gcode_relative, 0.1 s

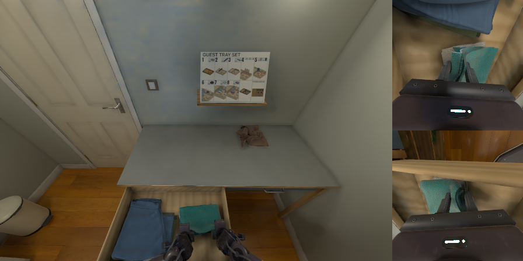R 296 -115 721, 40 7 -91, -91 -7 -40, 33. L 282 54 721, 40 0 -92, 91 8 40, 33. Base. Head 0 43. Camera 136 0 1618, 73 0 -68, 0 -100 0

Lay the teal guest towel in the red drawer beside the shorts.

T1 G91 G1 X-2.4 Y-0.1 Z12.2 A0.0 B0.3 C-0.5 S35.8
T2 G91 G1 X-0.9 Y0.4 Z12.3 A-0.2 B0.3 C-0.5 S33.1
